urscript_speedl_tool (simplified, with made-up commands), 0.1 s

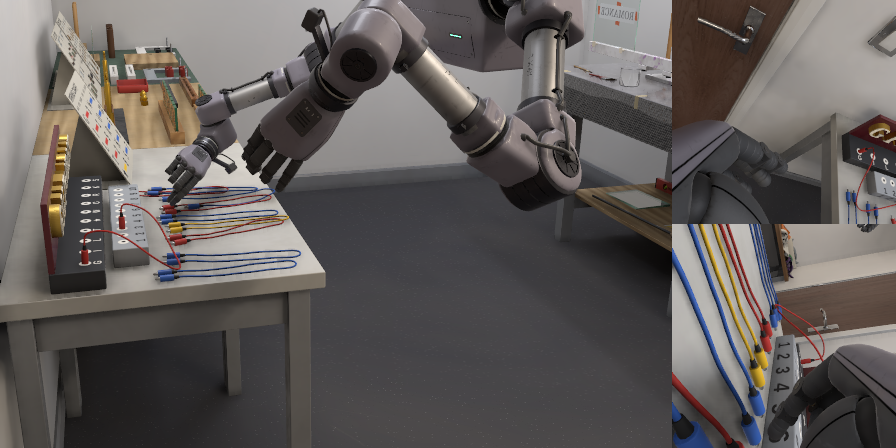R -378 609 1879, -65 69 -33, 21 -25 -94, 10, tips 15 29 124, 22 64 126, 5 44 74, -11 40 66, -27 38 59. L -70 280 1151, -9 46 88, 75 -55 36, 96, tips 15 12 123, 26 -105 124, 5 -106 125, -16 -106 122, -40 -102 103. Base. Camera 648, 0 34 94, 100 0 0

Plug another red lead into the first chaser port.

right: speedl(in_tool([0.036, -0.012, 0.033, 0.18, -0.06, 0.18]), a=5)
right: rq_move(228)
right: set_thumb([0.000, 0.000, 0.000])
right: set_index([0.000, 0.000, 0.000])
right: set_middle([0.000, 0.000, 0.000])
right: set_ring([0.000, 0.000, 0.000])
right: set_little([0.000, 0.000, 0.000])
left: speedl(in_tool([0.000, 0.000, 0.000, 0.00, 0.00, 0.00]), a=5)
left: rq_move(0)
left: set_thumb([0.000, 0.000, 0.000])
left: set_index([0.000, 0.000, 0.000])
left: set_middle([0.000, 0.000, 0.000])
left: set_ring([0.000, 0.000, 0.000])
left: set_little([0.000, 0.000, 0.000])
set_base([0.000, 0.000, 0.00])
